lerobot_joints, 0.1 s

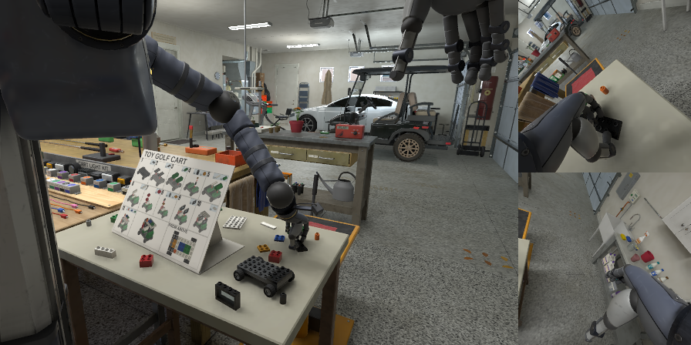R joints -2 116 13 130 87 -55 52, 442 -316 487, 0 0 -100, 100 0 0, 96, tips 15 -12 123, 21 106 124, 4 106 125, -13 107 122, -28 104 102. L joints 64 13 -125 69 33 -63 131, 541 137 2, 1 0 -100, -82 -57 0, 17, tips 17 -24 106, 17 -69 107, 7 -44 74, -10 -40 66, -21 -39 59. Torso joints 924. Base. Camera 83 -595 458, 39 89 -25, 92 -40 1
{"right_j1.pos": -2.2, "right_j2.pos": 115.7, "right_j3.pos": 13.0, "right_j4.pos": 130.0, "right_j5.pos": 87.4, "right_j6.pos": -55.5, "right_j7.pos": 52.5, "right_grip.pos": 100, "right_thumb_x.pos": 14.9, "right_thumb_y.pos": -12.0, "right_thumb_z.pos": 123.1, "right_index_x.pos": 21.1, "right_index_y.pos": 105.6, "right_index_z.pos": 124.2, "right_middle_x.pos": 3.9, "right_middle_y.pos": 106.3, "right_middle_z.pos": 125.3, "right_ring_x.pos": -12.6, "right_ring_y.pos": 106.7, "right_ring_z.pos": 121.6, "right_little_x.pos": -28.2, "right_little_y.pos": 104.3, "right_little_z.pos": 102.2, "left_j1.pos": 63.7, "left_j2.pos": 13.5, "left_j3.pos": -124.6, "left_j4.pos": 69.2, "left_j5.pos": 33.4, "left_j6.pos": -63.0, "left_j7.pos": 130.5, "left_grip.pos": 17, "left_thumb_x.pos": 16.8, "left_thumb_y.pos": -24.4, "left_thumb_z.pos": 106.2, "left_index_x.pos": 17.5, "left_index_y.pos": -68.6, "left_index_z.pos": 107.3, "left_middle_x.pos": 6.6, "left_middle_y.pos": -43.5, "left_middle_z.pos": 74.2, "left_ring_x.pos": -9.5, "left_ring_y.pos": -40.2, "left_ring_z.pos": 65.8, "left_little_x.pos": -21.2, "left_little_y.pos": -38.7, "left_little_z.pos": 59.4, "t1.pos": 923.5, "forward.pos": 0.0, "left.pos": 0.0, "turn_left.pos": 0.0}

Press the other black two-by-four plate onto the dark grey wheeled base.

{"right_j1.pos": -2.3, "right_j2.pos": 115.7, "right_j3.pos": 13.1, "right_j4.pos": 129.9, "right_j5.pos": 87.5, "right_j6.pos": -55.4, "right_j7.pos": 52.5, "right_grip.pos": 100, "right_thumb_x.pos": 14.9, "right_thumb_y.pos": -12.0, "right_thumb_z.pos": 123.1, "right_index_x.pos": 21.1, "right_index_y.pos": 105.6, "right_index_z.pos": 124.3, "right_middle_x.pos": 3.9, "right_middle_y.pos": 106.3, "right_middle_z.pos": 125.3, "right_ring_x.pos": -12.6, "right_ring_y.pos": 106.7, "right_ring_z.pos": 121.6, "right_little_x.pos": -28.2, "right_little_y.pos": 104.3, "right_little_z.pos": 102.2, "left_j1.pos": 63.7, "left_j2.pos": 13.5, "left_j3.pos": -124.6, "left_j4.pos": 69.1, "left_j5.pos": 33.4, "left_j6.pos": -62.8, "left_j7.pos": 130.5, "left_grip.pos": 16, "left_thumb_x.pos": 17.0, "left_thumb_y.pos": -25.7, "left_thumb_z.pos": 105.9, "left_index_x.pos": 17.1, "left_index_y.pos": -66.4, "left_index_z.pos": 107.0, "left_middle_x.pos": 6.6, "left_middle_y.pos": -43.5, "left_middle_z.pos": 74.4, "left_ring_x.pos": -9.5, "left_ring_y.pos": -40.1, "left_ring_z.pos": 65.8, "left_little_x.pos": -21.0, "left_little_y.pos": -38.8, "left_little_z.pos": 59.4, "t1.pos": 923.5, "forward.pos": 0.0, "left.pos": 0.0, "turn_left.pos": 0.0}
